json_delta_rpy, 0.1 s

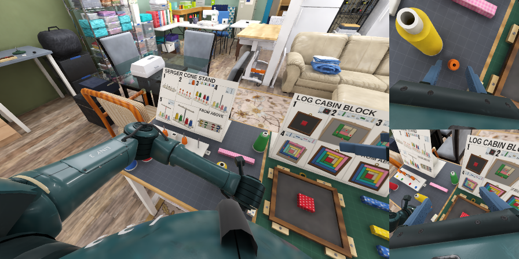R 396 -320 325, 69 32 -65, 43 -90 0, 110. L 365 -84 40, 44 -3 -90, -7 -100 0, 54. Base. Head 12 44. Camera 110 17 569, 70 15 -70, 21 -98 0

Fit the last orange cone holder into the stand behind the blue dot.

{"left": {"position": {"x": 1.4, "y": -0.1, "z": -6.0}}}
